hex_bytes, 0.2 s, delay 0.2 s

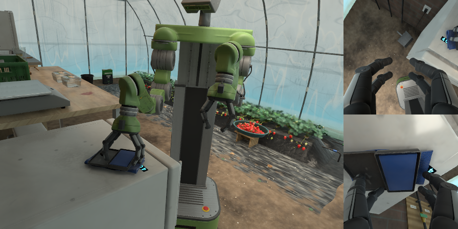R -145 418 657, -7 94 -34, 98 0 -21, 124, tips 19 -84 143, 18 56 147, -18 48 146, -18 -48 146. L 171 295 694, -11 94 -32, -94 0 33, 36, tips 18 26 147, 18 -26 146, -18 -26 147, -18 26 147. Camera 453, 2 35 94, 100 -6 0

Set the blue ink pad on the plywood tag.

7ED80679C8008007FF1737F58488188008008008008008008008008007FC7FC7FD8008007FFB71800800800800800800800800800800800800
